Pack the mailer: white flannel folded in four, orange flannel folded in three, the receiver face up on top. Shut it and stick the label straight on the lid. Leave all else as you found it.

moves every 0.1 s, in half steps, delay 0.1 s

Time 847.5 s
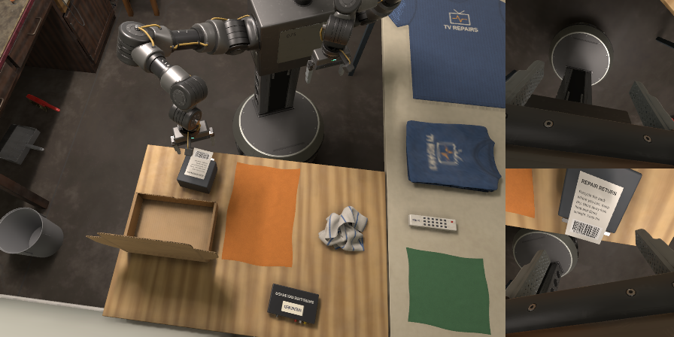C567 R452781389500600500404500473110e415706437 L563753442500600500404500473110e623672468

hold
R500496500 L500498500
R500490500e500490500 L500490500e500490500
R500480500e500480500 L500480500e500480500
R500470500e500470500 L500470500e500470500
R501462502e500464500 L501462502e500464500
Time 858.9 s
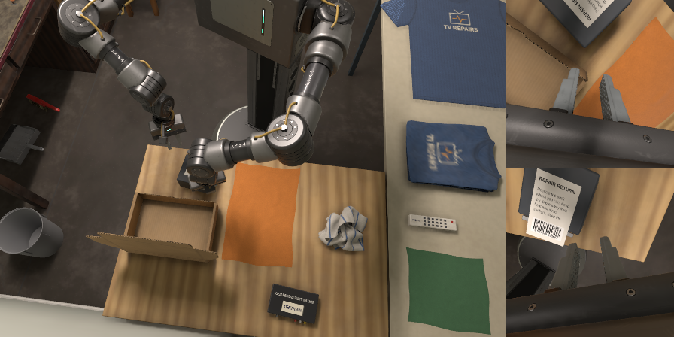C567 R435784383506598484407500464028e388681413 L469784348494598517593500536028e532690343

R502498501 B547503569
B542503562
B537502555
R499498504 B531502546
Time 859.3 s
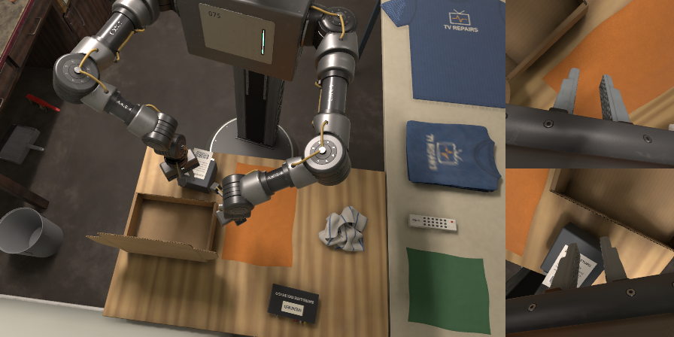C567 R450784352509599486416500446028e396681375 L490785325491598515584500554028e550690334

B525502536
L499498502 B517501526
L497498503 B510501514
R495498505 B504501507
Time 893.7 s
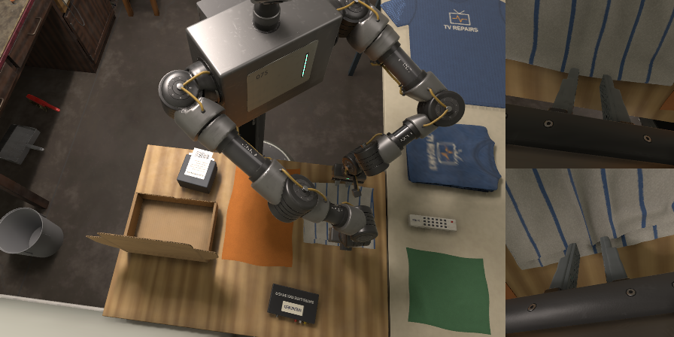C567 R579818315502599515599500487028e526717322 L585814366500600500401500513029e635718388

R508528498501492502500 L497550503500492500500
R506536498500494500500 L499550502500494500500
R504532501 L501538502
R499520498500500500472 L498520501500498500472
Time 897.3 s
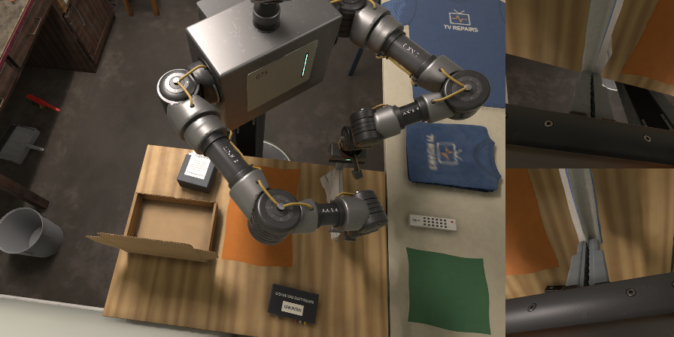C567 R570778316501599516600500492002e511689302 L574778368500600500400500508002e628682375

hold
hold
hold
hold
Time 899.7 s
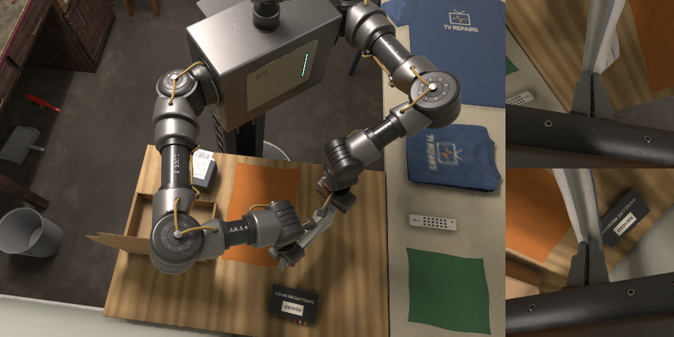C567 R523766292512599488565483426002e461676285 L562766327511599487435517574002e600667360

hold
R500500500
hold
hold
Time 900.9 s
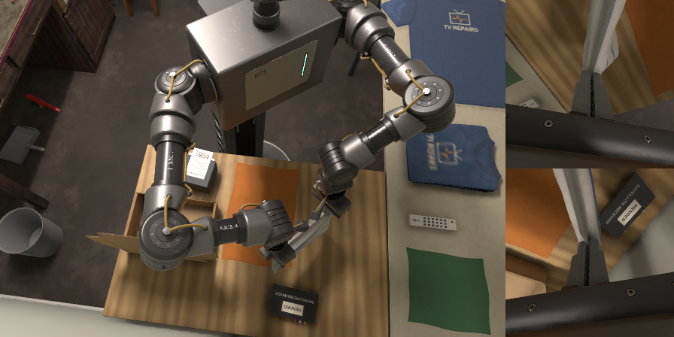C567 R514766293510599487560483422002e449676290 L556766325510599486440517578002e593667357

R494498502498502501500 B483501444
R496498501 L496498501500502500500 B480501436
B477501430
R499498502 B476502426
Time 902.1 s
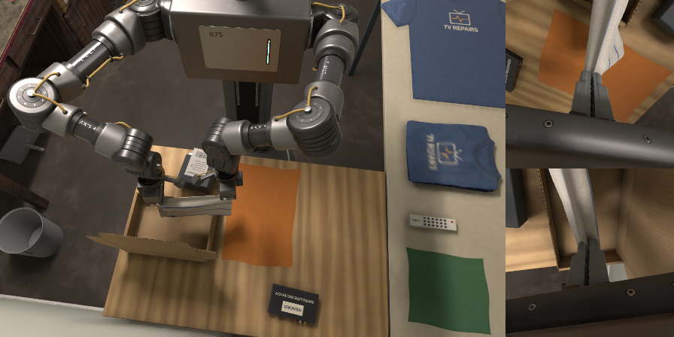C567 R425766340500598483502483402002e371676377 L477766341500598482498518598002e526667344

B483501449
B487501458
R501500498 B490501467
L503500497 B493501479
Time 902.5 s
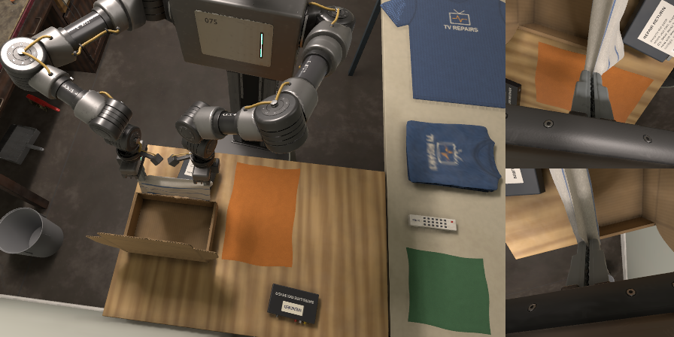C567 R410766358498598483488482402002e363676400 L462766352498598483512518598002e512667347

R503500495 B497500490
L505500496
hold
hold
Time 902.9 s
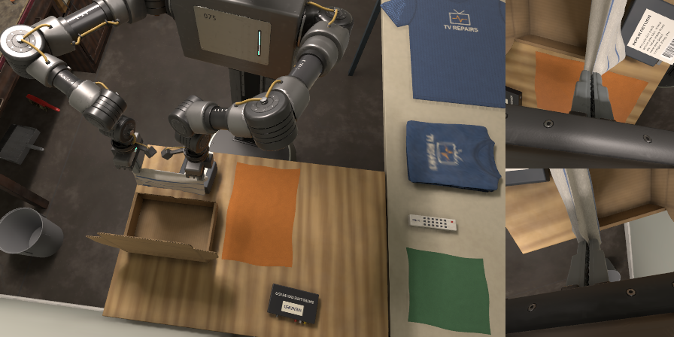C567 R408766361498598483486483403002e362676402 L460766354497598483515517597002e511667348

hold
hold
hold
hold
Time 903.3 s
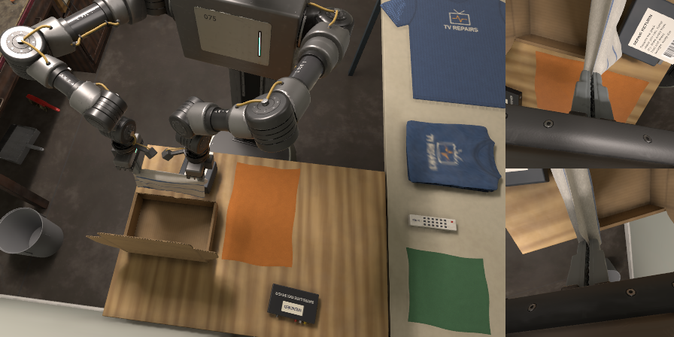C567 R408766361498598483486483403002e362676402 L460766354497598483515517597002e511667348

R500500492 L500500492
R498502484498500501500 L497502482498500501500
R496502470 L496502470
R494504458496500501500 L494504458496500501500
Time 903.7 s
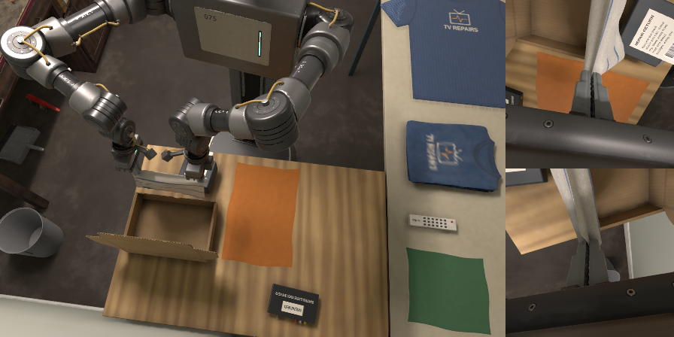C567 R408766359498598482486482403002e363676402 L459766351497598482515518597002e511667347

R492504442494500502500 L492504442494498500500
R489506432492500502500 L490506430492498500500
R487506425492500502500 L487504427
R487506427492500500500 L488506429492500502500
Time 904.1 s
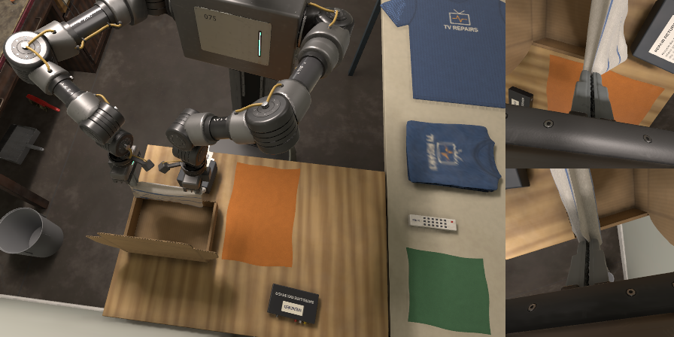C567 R406767347497598479486479403002e366678398 L457767340497598479514521597002e511669347

R490504436 L490504436e494504502
R491502448494500502500 L491504448494500502500
R494500464 L494500464
R495500476496500501500 L496502478496500499500
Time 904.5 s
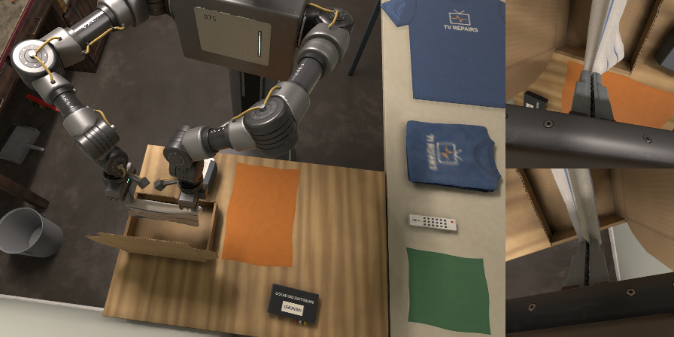C567 R404768335496597476487475404002e370680395 L455768327496597476513525596002e511670347

R499500488 L499500488
hold
hold
hold
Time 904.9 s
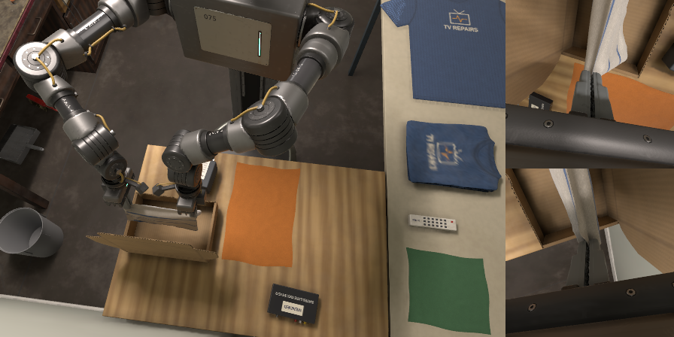C567 R403768332496597474487474404002e370680394 L455768325497597474514526596002e510671347

hold
hold
hold
hold
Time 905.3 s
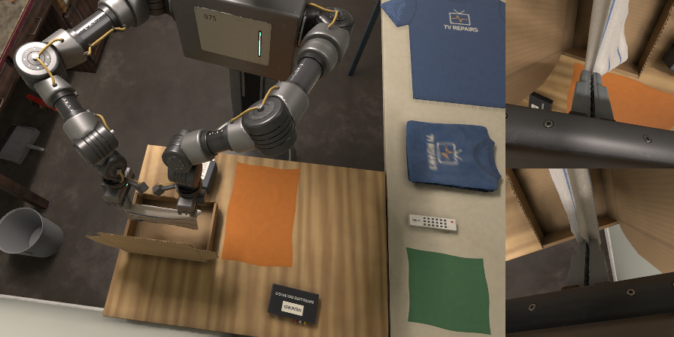C567 R404768332496597474487474404002e370680394 L455768325497597474513526596002e510671347

L502498501
hold
hold
L500500500
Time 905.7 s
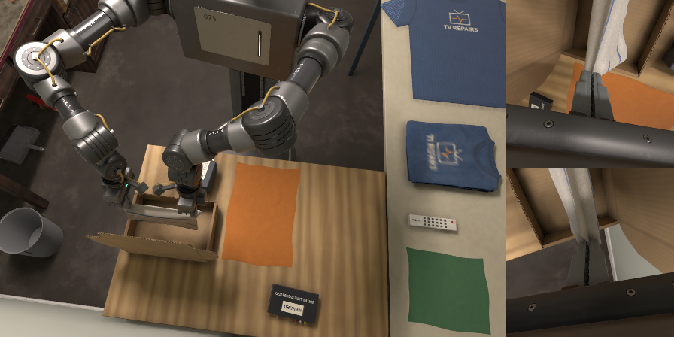C567 R404768332496597474487474404002e370680394 L455768325497597474513526596002e510671347

hold
hold
hold
hold
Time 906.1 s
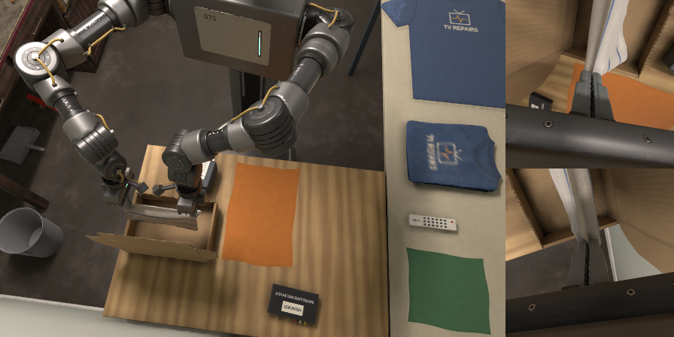C567 R403768332496597474487474404002e370680394 L455768325497597474513526596002e510671347

hold
hold
R499508490492500500500 L502508491492500502500
R500520477482500503500e495512504 L500520479484500502500
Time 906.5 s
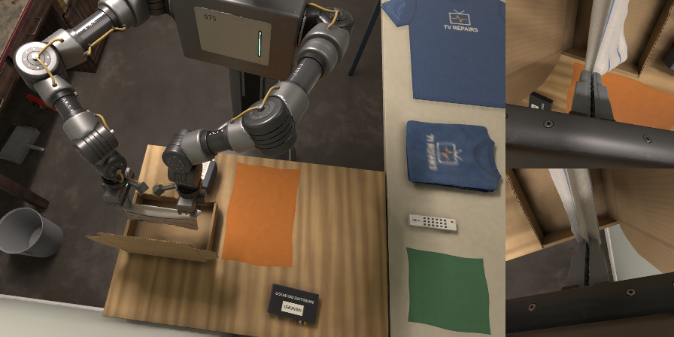C567 R404768332496597474487474404002e370681395 L455768325497596474513526595002e510671347

R497536461470500504500 L497536461470498504500e493540498
R497548445460498505500 L495548447458498506500e489560499
R496558441454498505500 L496556443454500507500e491580496
R495558445456500506500 L497556445458500506500
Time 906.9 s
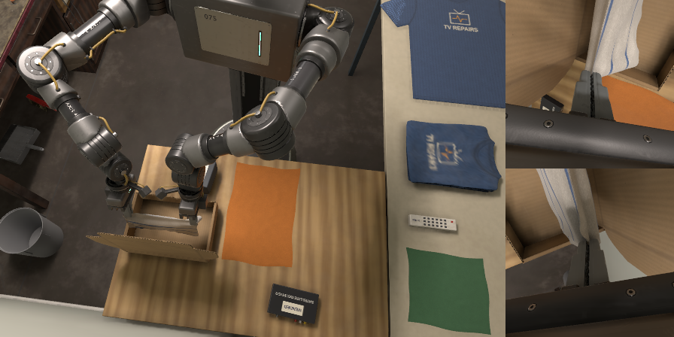C567 R403776323494589454489454412002e368690396 L454776317494588453511547587002e508682347

R494558458466500506500 L498558455468500503500e498588501
R496552470476500503500 L498554470476500503500e504584501
R500550485486500502500 L502552485486500502500e509572502
R501544502492500500500 L502544501492500502500e504552505
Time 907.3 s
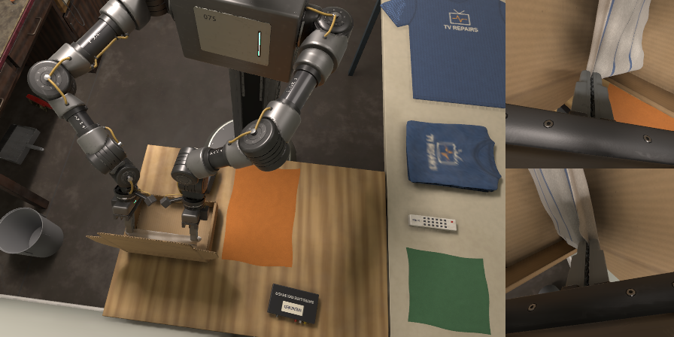C567 R402788315492577437490436424002e368701397 L454788309492577437510564576002e508698347

R502534522498500501500 L504534522498500501500
R504526543504500499500 L506526542504500499500
R506522559510500499500 L508522558512500499500
R509526566518500497500 L509526566518500497500
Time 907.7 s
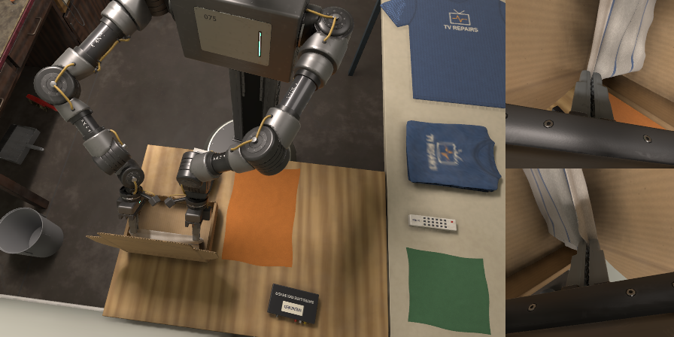C567 R403795321492577437490436423002e367705399 L454794314492577437510564576002e509703348

R508534564524500497500 L510534564524498497500
R509544560530500498500e510502491 L509544560530498496500
R507554554536500496500e522504481 L509554554536500494500
R506558548538500495500 L506558548538500495500
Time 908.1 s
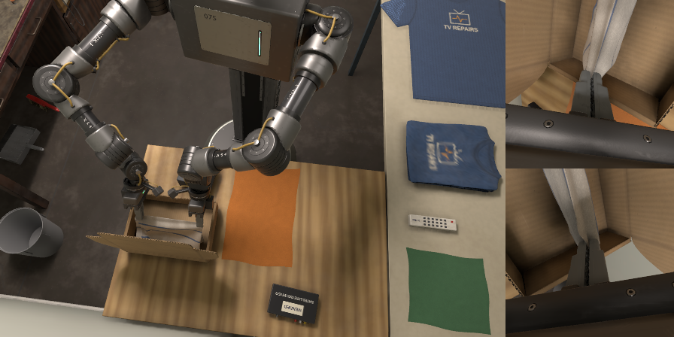C567 R405802334494587451489451413002e368706399 L456802327494587452511549587002e510708348

R505560538538500495500 L505558538538500495500
R505558532536500496500 L505558532536500496500e502528508
R504548520530502498500 L504550522530500498500
R502538514524502497500 L502540514524500497500
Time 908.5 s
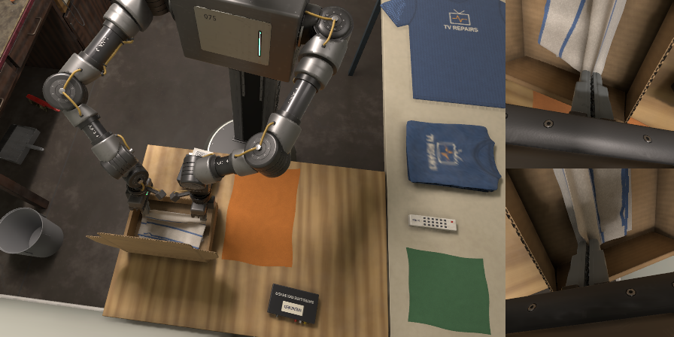C567 R406814341497597475488475404002e375710394 L457814334497597476512525596002e510714350

R500528508516500499500 L502528508516500498500
R499516504510500499500 L501516504510500499500
R501508502 L501508502
R500502500502500499500
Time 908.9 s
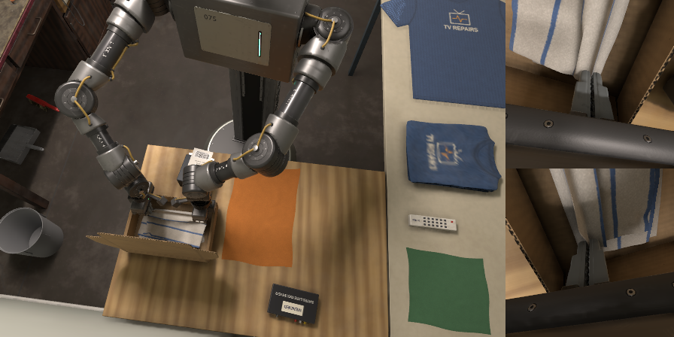C567 R406819342498599486487486402002e379713392 L457819336498599486513514598002e509717352

hold
hold
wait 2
R501500502500500500514 L500498500500500500514
hold
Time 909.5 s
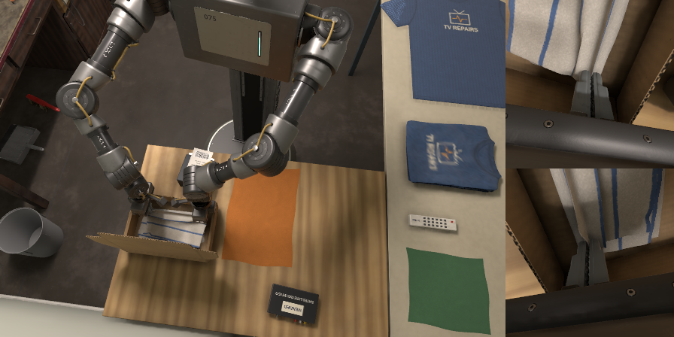C567 R406820342498599486487486402002e379713392 L457819336498599486513514598002e509717352

R500500500
hold
hold
hold
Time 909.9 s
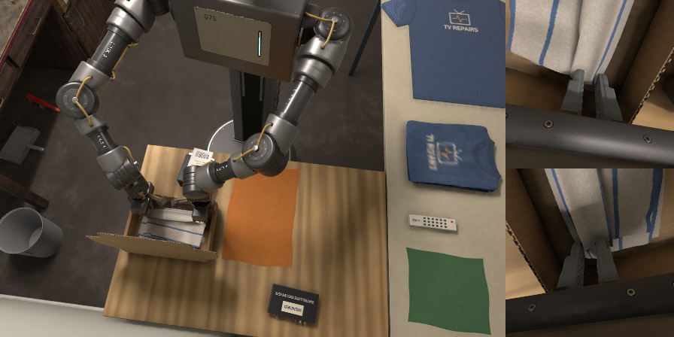C567 R406820342498599486487486402016e379713392 L457819336498599486513514598016e509717352

hold
hold
hold
hold
L502500499
hold
hold
L500500500
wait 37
R501498502
R501494502 L501496502
R501486504 L501486504
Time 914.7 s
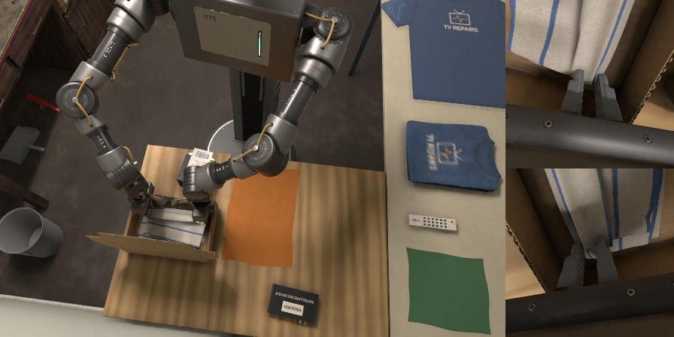C567 R406819343498599486487486402016e379713392 L457819336498599486513514598016e509717351

R502472506 L500470508
R501444510 L501444510
R504416513e472436504 L502418514
R506394515 L506394515
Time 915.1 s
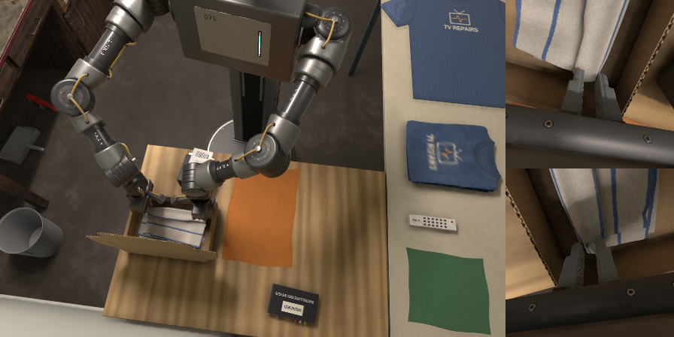C567 R406811344498599486487486402016e374705393 L457811337498599486512514598016e512710348

R518388518502500499512 L518388518500500500512e523420471
R540404524 L540402524502500499500e537424469
R568430533504500501500 L566430533504500499500e553430468
R598462543506500500500 L596462543506500498500e574456468
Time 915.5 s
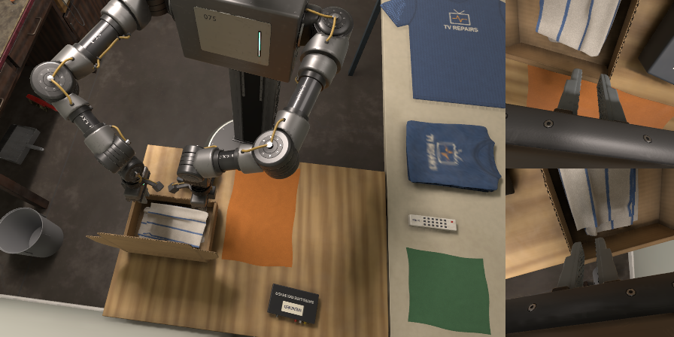C567 R411791348499599486487486402016e372693392 L463791342498599486513514598028e520695341

R620480549506500500500 L616482550506500498500e583468472
R629492552506500500500 L626492554506500498500e583468476
R632496556506500498500 L629496559506500498500e586476480
R628496555506500498500e600492450 L627496559508500498500e591490484
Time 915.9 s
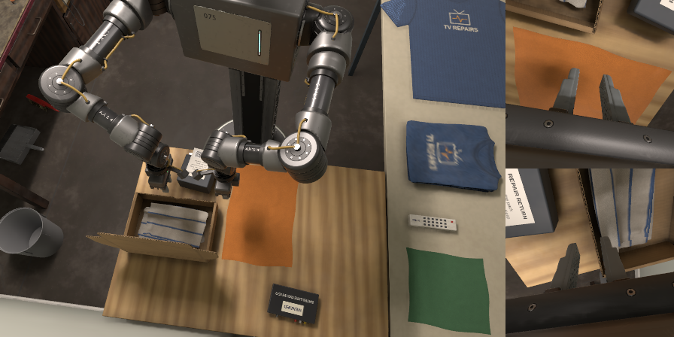C567 R435787358498599490487489401028e387693383 L486787352498599489513512599028e537689336

R624492554506500498500e610482454 L625494558508500498500e591496491
R626494554506500500500e618494460 L626496555508500498500
R627496553506500500500e624486467 L626496555
R626498554506500498500e630484473 L624500556506500498500
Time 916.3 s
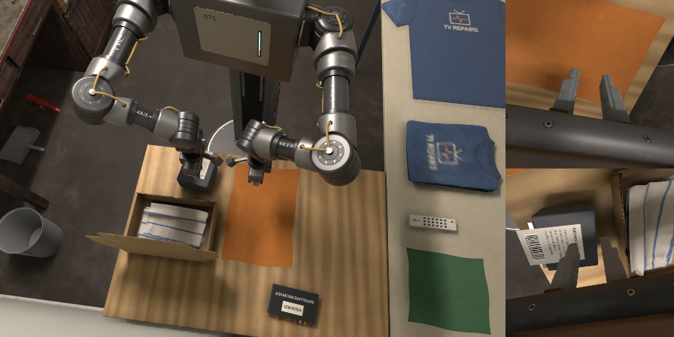C567 R461786369499600493487493401028e411690375 L511786363499600493513507599028e556688335

R620506555506500498500 L620508557506500498500
R607526555506500498500 L606528557508500498500
R585550551506500498500 L582550554
R559576547 L557576548506502498500
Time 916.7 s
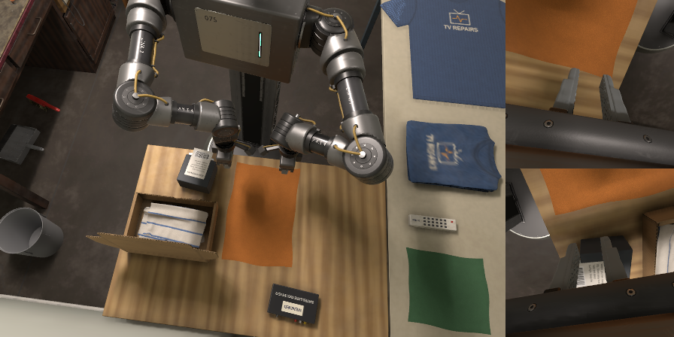C567 R484789380499600497487497401028e433695373 L534789374499600497513503599028e574697337

R534584538504500499500e537584514 L534584538506502498500e551596531
R513570525 L515570525
R505548517502500499500 L505548517
R500522508 L500522508
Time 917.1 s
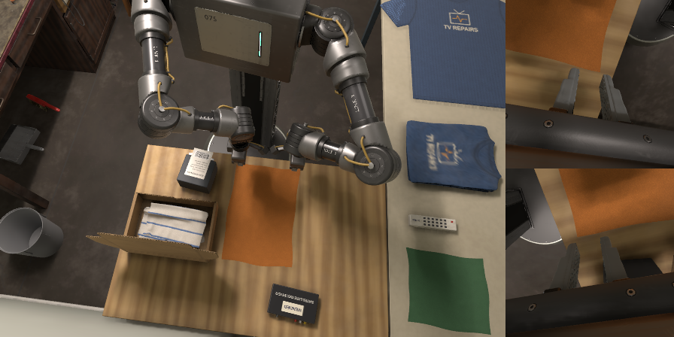C567 R491804386499600499486499401028e439708376 L540804381500600500514500599028e581712342

hold
hold
R500500500
hold
hold
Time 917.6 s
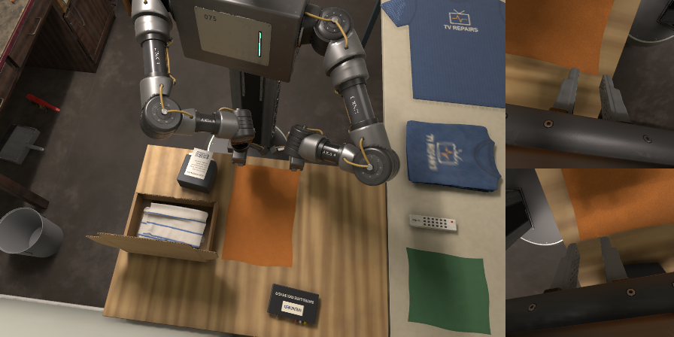C567 R491806387500600500486500401028e439709376 L540806382500600499514501599028e581713342

L498500501
hold
L498500501
L498500501
hold
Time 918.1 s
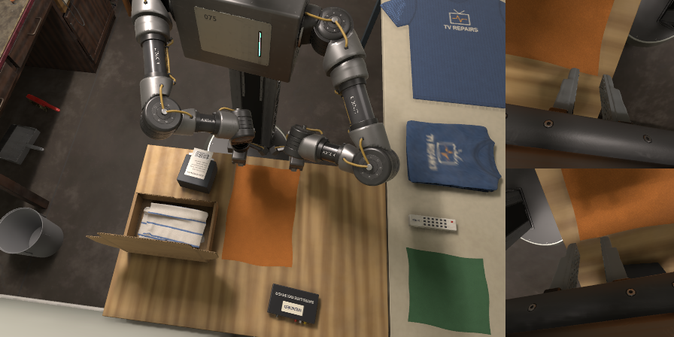C567 R491806387500600500486500401028e439709376 L540806382500600499514501599028e581713342

hold
R503518497 L502518499
R507538496 L502538499
R511562495e503560518 L503560497
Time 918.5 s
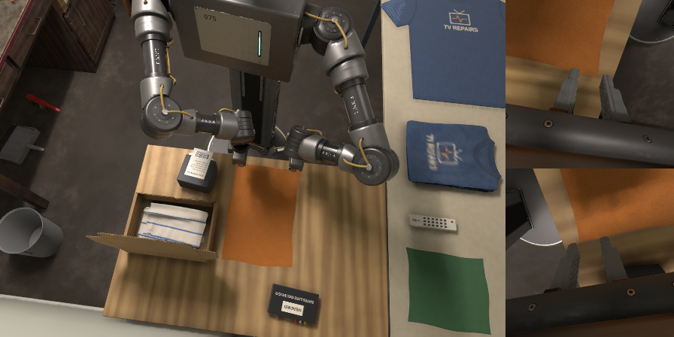C567 R491809387500600500486500401028e439712376 L540809382500600500514500599028e582716343

R513572494e503574524 L505572496
R508568498e499570525 L504568499
R502552499e496558524 L502552499500500500500
R500532500 L500532500
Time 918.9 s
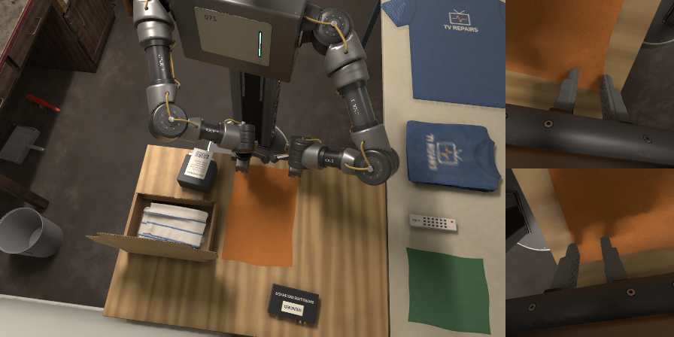C567 R493823386500600500487500401028e440725381 L541823381500600500514500599028e586725348

R498518501500500500472 L498516501500500500472
hold
hold
hold
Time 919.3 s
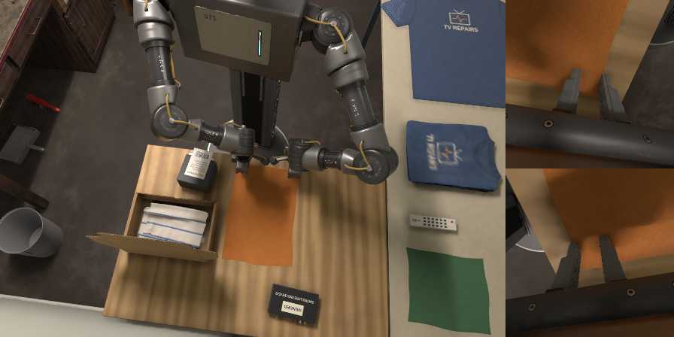C567 R493824386500600500487500401011e440727382 L541824381500600500514500599010e586726349

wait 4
R499504498
hold
L500504500
hold
hold
hold
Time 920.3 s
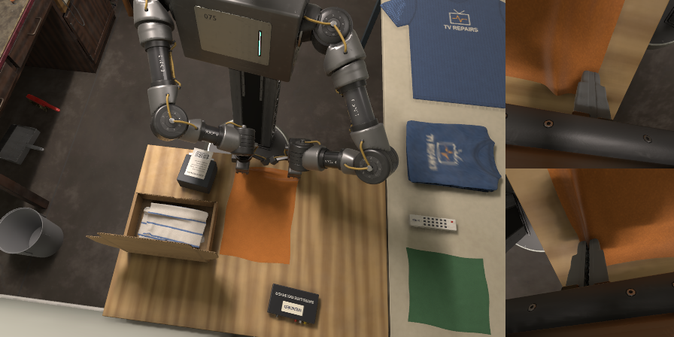C567 R493824386500600500487500401002e440727382 L541824381500600500514500599000e586726349

L500500500
L500496500
L500494500
L499492498500500500528
L501492498
L501492496
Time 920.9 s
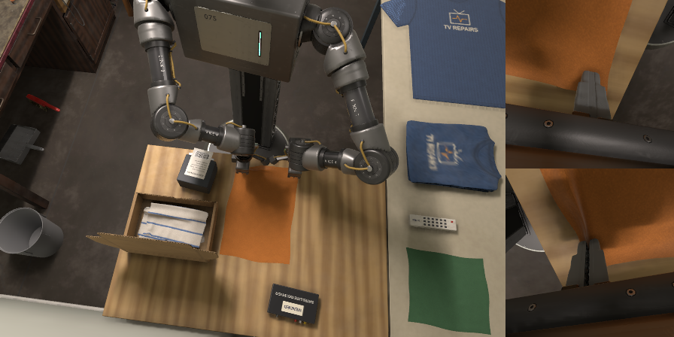C567 R493824386500600500487500401002e440727382 L541823381500600500514500599000e586725348

L500492494
L498490492
L498492494
L499494496
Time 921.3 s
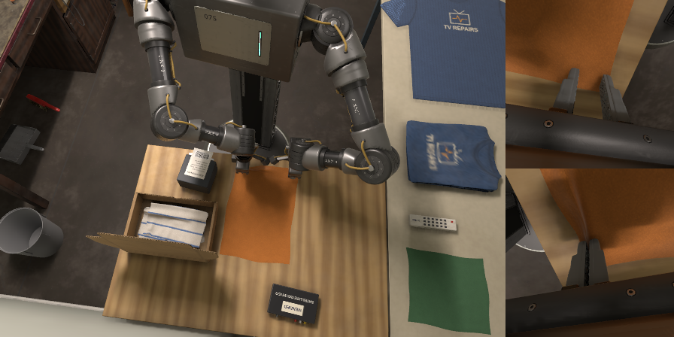C567 R493824386499600500487500401002e440727382 L541821380500600499514500599028e586723348

hold
hold
hold
L497504503
L496510507
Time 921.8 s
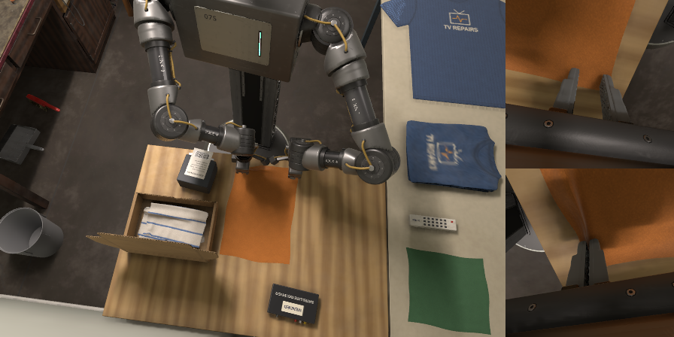C567 R493824386499600500487500401002e440727382 L541821380500600500514500599028e586723348

L496518509
L496520507
L497516503
L498510501
